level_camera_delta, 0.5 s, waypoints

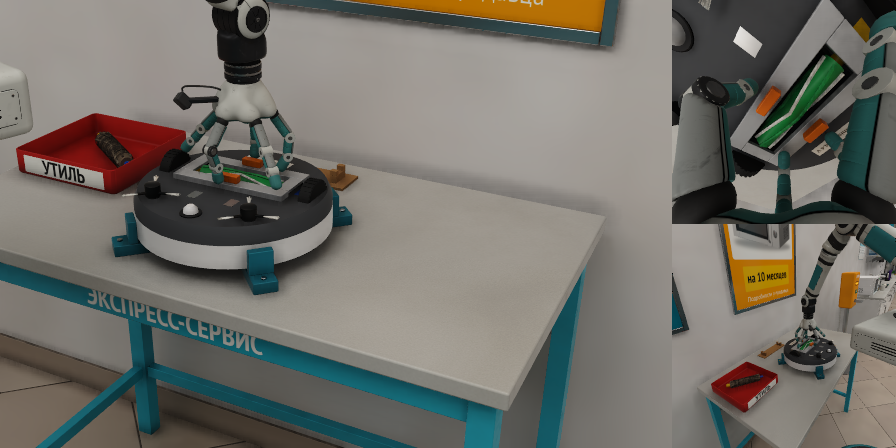R -142 596 1430, 0 100 0, 69 0 72, 106, tips 0 -59 147, 112 -36 130, 39 54 147, -34 46 146, -111 -36 131. Base. Camera 1561, 1 44 90, 100 -1 0

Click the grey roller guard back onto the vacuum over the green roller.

R480430480510501490498t500500500i501500499m497496500r499501501l499500499 B500500500
